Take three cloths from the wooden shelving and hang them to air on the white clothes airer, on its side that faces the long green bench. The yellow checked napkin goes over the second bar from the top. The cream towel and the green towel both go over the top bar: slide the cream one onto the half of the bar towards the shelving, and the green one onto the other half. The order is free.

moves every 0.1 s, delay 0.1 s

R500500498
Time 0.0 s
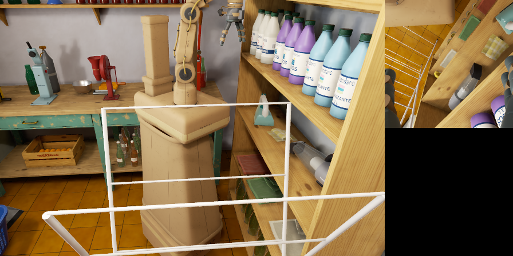C529 R541556528500600500576500565106t500437622i510562623m490562623e498529524

R500501498
R500505498e500506500
R500511499e501512500
R500517499e501518500
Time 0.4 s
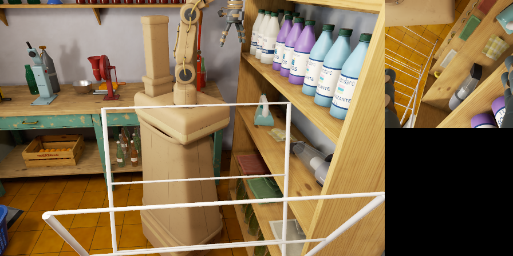C529 R542557528500600500576500565106t500437622i510562623m490562623e498530524

R499521498e499520500
R499525498e497521500
R500526498e497521500
R500525498e498521500
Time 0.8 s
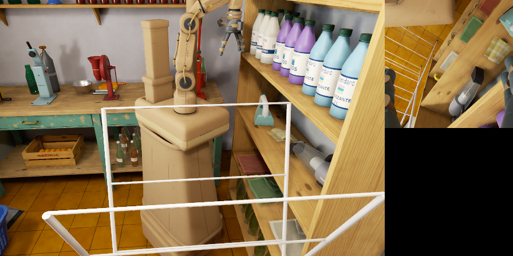C529 R541567528500600500576500565106t500437622i510562623m490562623e497538524

R500522498e499521500
R500520499e500520500
R500519499e501520500
R499520498e500520500
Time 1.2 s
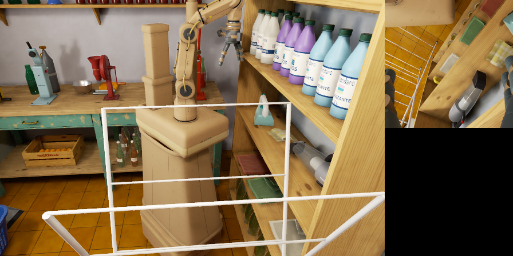C529 R542577528500600500576500565106t500437622i510562623m490562623e496548524

R500519498e501520500
R500519498e501520500
R500519499e501520500
R500520499e500520500
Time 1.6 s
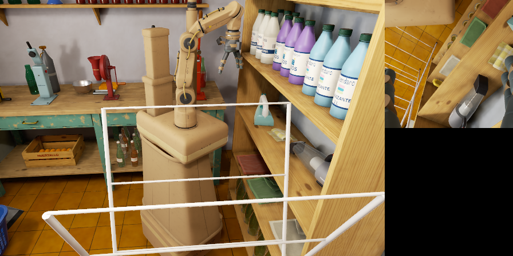C529 R542586528500600500576500565106t500437622i510562623m490562623e496556524

R500520498e500520500
R499519498e501520500
R499520498e501520500
R500520498e501521500
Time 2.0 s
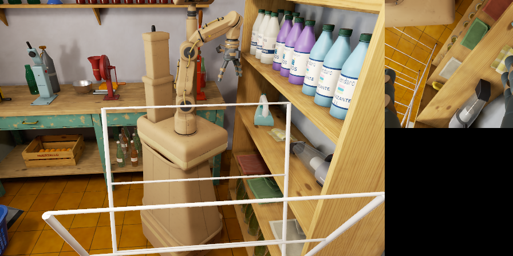C529 R541594528500600500576500565106t500437622i510562623m490562623e496565524

R500520499e501521500
R500521499e501521500
R500518498e502521500
R500513498e505519500
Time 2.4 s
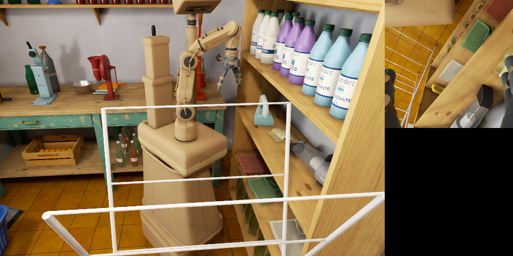C529 R541603528500600500576500565106t500437622i510562623m490562623e496574524

R500507499e504512500
hold
hold
R502503497501503500500t500501500i500499500m500499500
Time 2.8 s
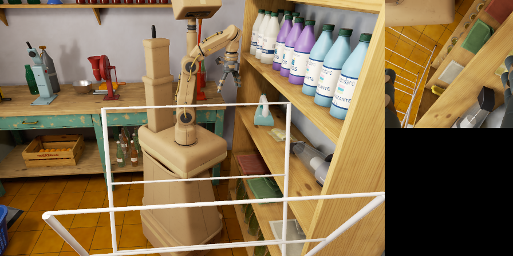C529 R541606528500600500576500565106t500437622i510562623m490562623e498580524

R505506497501506500500t500507500i500493500m500493500
R508508497501509500500t500512500i500488500m500488500
R510510497502511499500t500511500i500489500m500489500
R511512497502513499500t500510499i500490499m500490499
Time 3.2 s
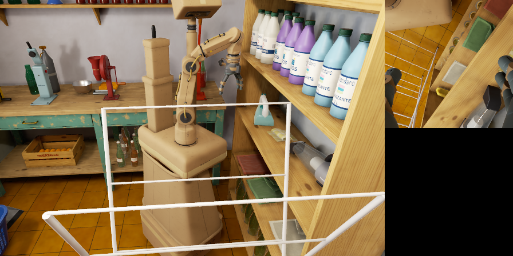C529 R545609527500600502584499555091t500447623i510552624m490552624e498580524

R512513497502514498500t500507499i500490499m500490499
R514514497503514498500t500506500i500489500m500489500
R515515497503515498500t500505500i500488500m500488500
R515517497503516497500t500506500i500487500m500487500
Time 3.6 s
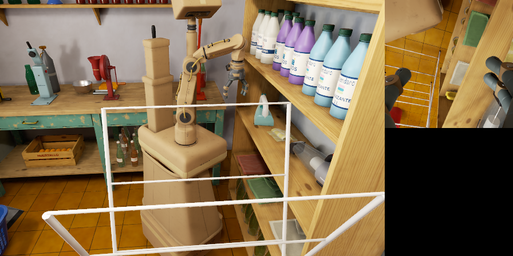C529 R550615527503600505592496538074t500454622i510542623m490542623e499580524

R515518498503516496500t500507500i500488500m500488500
R516518498504517496500t500508500i500495500m500495500
R517519497504517496500t500509500i500495500m500495500
R517521497504518496500t500509500
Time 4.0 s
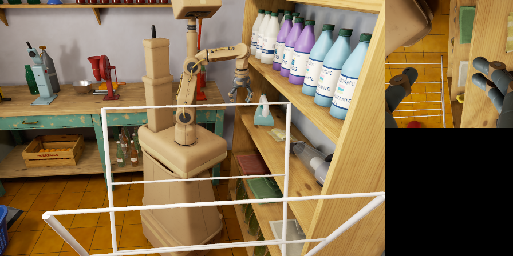C529 R558624526510599509599489510053t500463622i510530623m490530623e501580523

R517521497504518495500t500509500
R517521497504518495500t500507499i500492499m500492499
R516521497504518495500t500501500i500499500m500499500
R516521497505518495500t500501500
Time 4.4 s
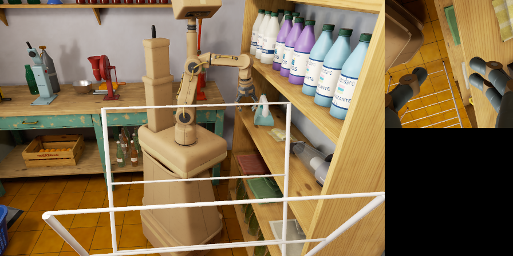C529 R565633526518598511598484485040t500471622i510526623m490526623e502580523

R516521497505518495500
R516521497504518495500
R516521497504517495500
R516520497505517495500
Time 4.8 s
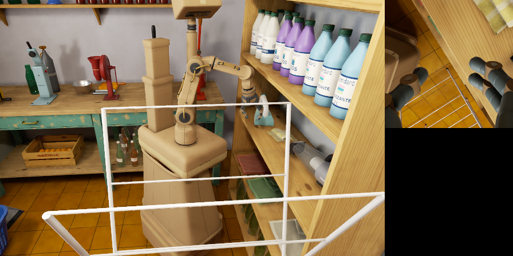C529 R573642525527596511588479458041t500471622i510527623m490527623e504581523

R517520497505518495500
R517519497505518495500
R517518497505518495500
R518518497505518496500
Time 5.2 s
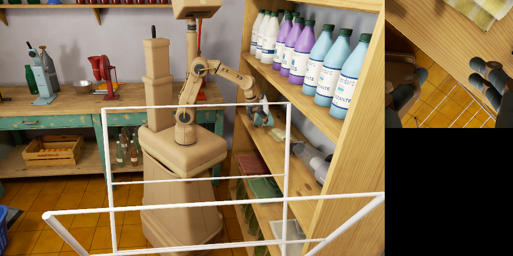C529 R580651524537593510572478434041t500471622i510527623m490527623e508582522

R519517497505517496500
R521514497505517496500
R522512496505518496500
R523511496505517497500
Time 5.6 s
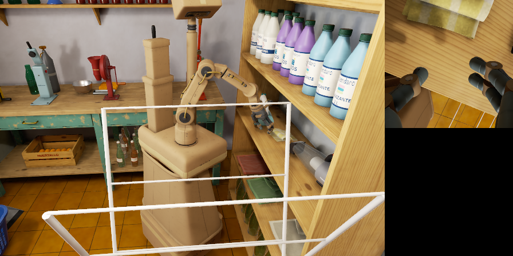C529 R590658523544590506551481416041t500471622i510527623m490527623e515584522

R524509497505516498500
R522508498505514500500
R520507498504511502500
R516505499502507504500
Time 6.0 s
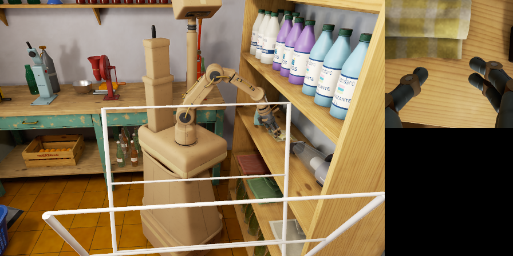C529 R601662522544590502529488405041t500471622i510527623m490527623e526591522

R512504500500504506500
R510504500500503507500
R507504500500502507500
R505503501499501506500
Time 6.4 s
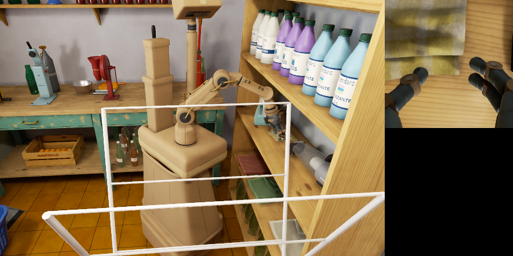C529 R605664522536593500525490404041t500471622i510527623m490527623e532595523

R503502501499500505500
hold
R500500499
hold
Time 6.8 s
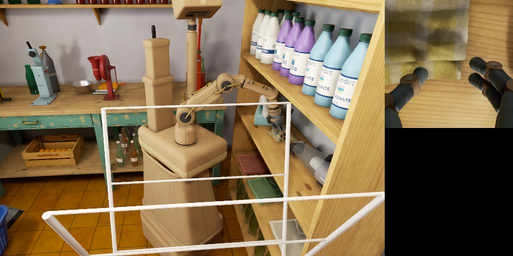C529 R606665523531595499525491404041t500471622i510527623m490527623e536600523

hold
hold
hold
R500500498
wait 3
R499501499500500502500
R499503500500501505500
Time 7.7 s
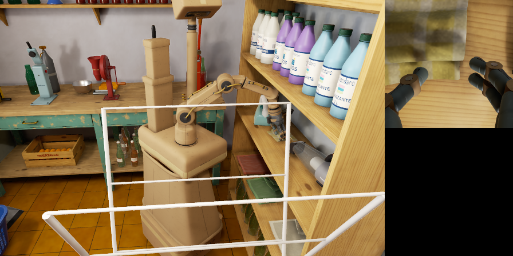C529 R606665523530595499525491404041t500471622i510527623m490527623e537601523

R500505500500501508500
R500505500500501509500
R499505500501500506500
R499506499
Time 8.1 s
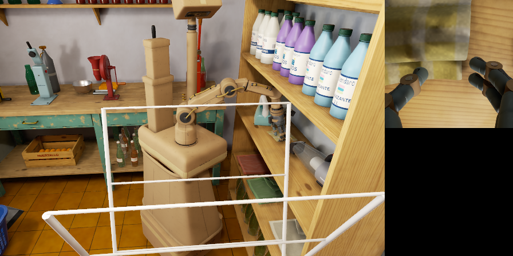C529 R606667523520598498525493403041t500471622i510527623m490527623e541606523

R499506499
R499505499
R499505499
R499500499
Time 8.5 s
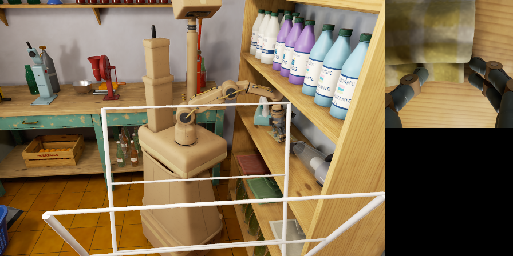C529 R606669523519598499525495403041t500472622i510527623m490527623e542608523

hold
R500500499
hold
hold
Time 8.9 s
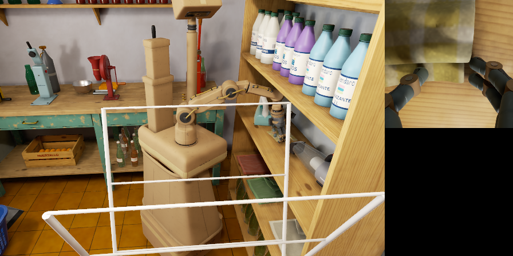C529 R606669523518598499525495403041t500471622i510527623m490527623e542608523

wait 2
Rt500502500i500497500m500497500
Rt500505500i500495500m500495500
hold
Rt500505500i500495500m500495500
Rt500505500i500495500m500495500
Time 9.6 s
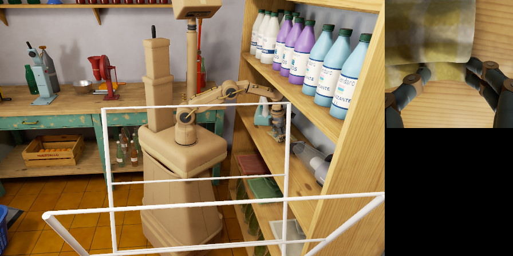C529 R606669523519598499525495403034t500475622i510523623m490523623e542608523

Rt500505500i500495500m500495500
Rt500505500i500495500m500495500
Rt500505500i500495500m500495500
Rt500505500i500495500m500495500
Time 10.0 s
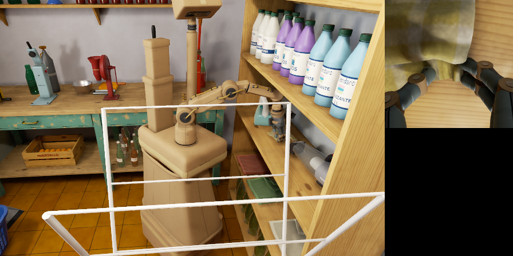C529 R606669523519598499525495403024t500480622i510518623m490518623e542608523

Rt500505500i500495500m500495500
Rt500505500i500495500m500495500
Rt500505500i500495500m500495500
Rt500505500i500495500m500495500
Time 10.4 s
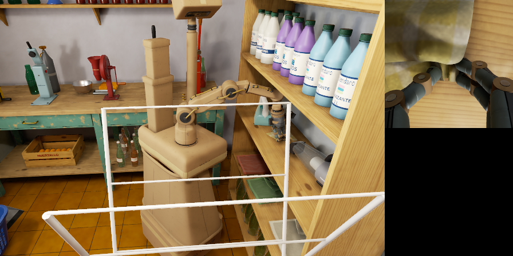C529 R606669523519598499525495403012t500486622i510512623m490512623e542608523

Rt500505500i500495500m500495500
Rt500505500i500495500m500495500
Rt500505500i500494500m500494500
Rt500505500i500494500m500494500
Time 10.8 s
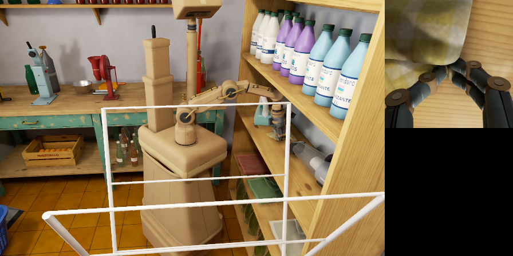C529 R606669523519598499525495403003t500491622i510508624m490509624e542608523

Rt500505500i500494500m500494500
Rt500506499i500494499m500493499
Rt500506499i500494499m500493499
Rt500504499i500497499m500496499
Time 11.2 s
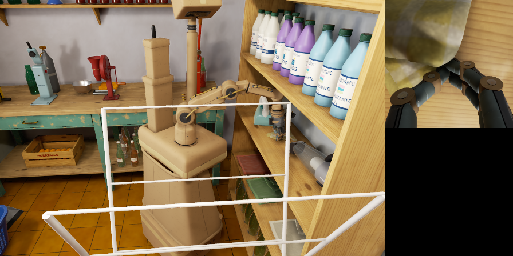C529 R606669523519598499525494403000t500494623i510503624m490505624e542608523

Rt500515492i500488494m500487494
Rt500527481i500478486m500477486
Rt500534472i500472480m500470480
Rt500530475i500476483m500473482
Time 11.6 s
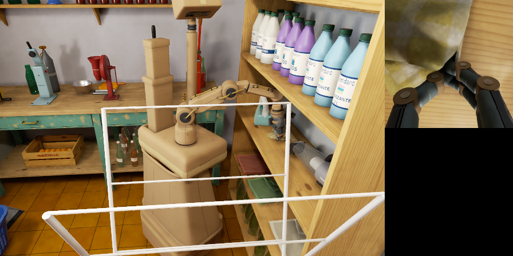C529 R606669523518598499525495403000t500499621i510497621m490502623e542608523

R499499499500500498500t500523480i500482487m500477484
R499497499500500496500t500513489i500489493m500489492
R498496499500500495500t500509493m500491494
R497495499500500494500t500508495i500489493m500489493
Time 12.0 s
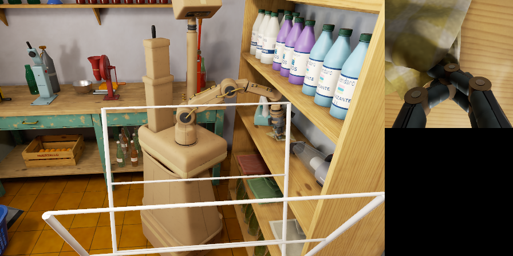C529 R606668523523597499525493403000t500517608i510487616m490487615e540604523

R497494499500499492500t500507497
R496493499500499491500i500488491
R494491499500499491500t500508495m500487491
R492490498500499492500t500508494
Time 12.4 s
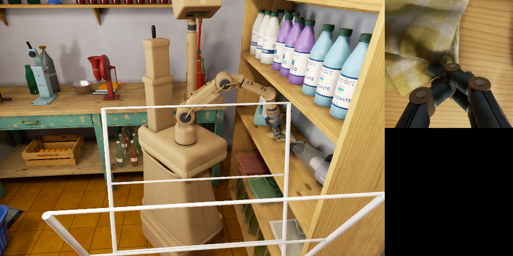C529 R605666523534594499525490404000t500518610i510487617m490488616e535598523

R489490498501500492500t500508493
R488490499501500492500
R487489498501499492500
R487489498501499492500t500478512i500515507m500515507
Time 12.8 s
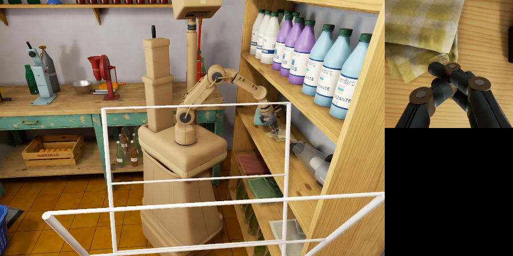C529 R600661523546589500524488404000t500518610i510487617m490488617e526590523

R488490498500499493500t500477512i500516507m500515506
R490492498500499495500i500515506m500514505
R494496498i500513504m500512503
Rt500482510m500512503
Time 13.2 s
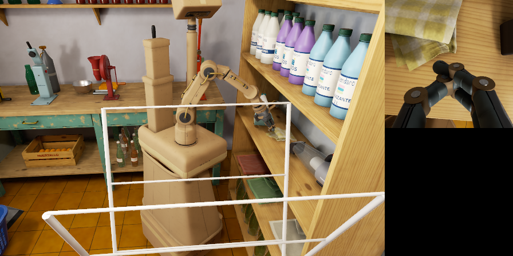C529 R596657522554584502524486404000t500512614i510492619m490492618e517585523

R500500499500500500500t500483510i500512503
hold
Ri500510503
Rt500486507
hold
Ri500509504
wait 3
Ri500509504
Rt500486506
Rm500509504
hold
hold
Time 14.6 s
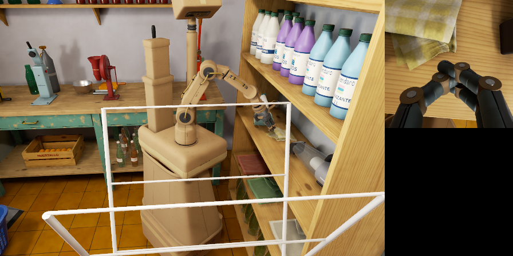C529 R596657522554584501524486404000t500508616i510496619m490495618e517585523

hold
hold
Rt500486506
Ri500510504
hold
hold
Ri500509505
Rt500487506
hold
Rm500509505
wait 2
R500501501500502500500t500486506i500510505m500510505
R500503503501504501500t500480506i500517505m500516505
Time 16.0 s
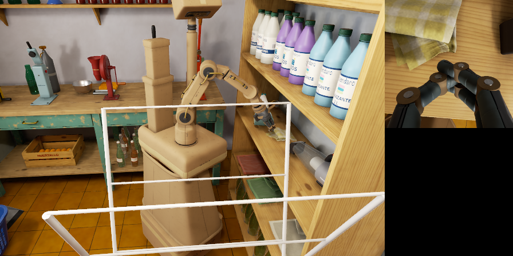C529 R596657522554584501523486404000t500506616i510496619m490495619e517585523

R500505505501506502500t500469506i500526505m500526505
R501506507501507503500t500464505i500530504m500530504
R501506509501507503500m500529505
R501506512501507503500t500481501i500521501m500520501
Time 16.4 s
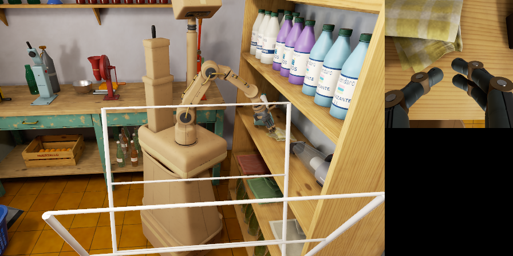C529 R596659525551586497515488402021t500480621i510515623m490515623e519586524

R502507515500507505500t500493500i500510500m500510500
R503506515500506507500t500498500
R505506512500504508500t500501500m500502500
R507506508501502508500
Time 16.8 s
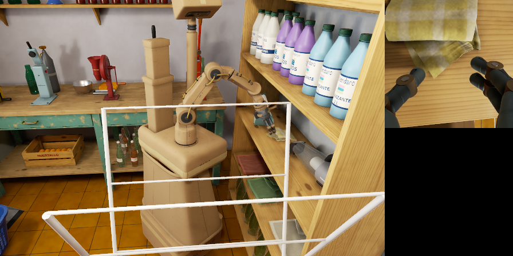C529 R597662532543590492507489401046t500468621i510529624m490529623e523589528

R507506504501502508500t500502501i500499500
R507505502501501508500m500499500
R506503501502500506500
R504503500502500505500
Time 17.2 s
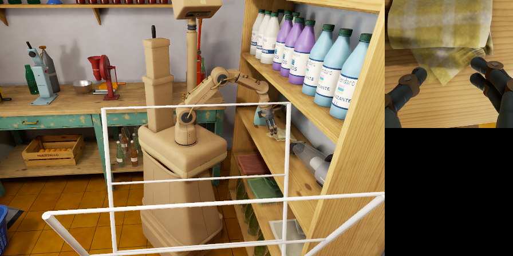C529 R600665534530595493506491401044t500470622i510528624m490528623e532596530

R502502499
hold
Rt500501500
hold
R500500499
R501502498500500504500
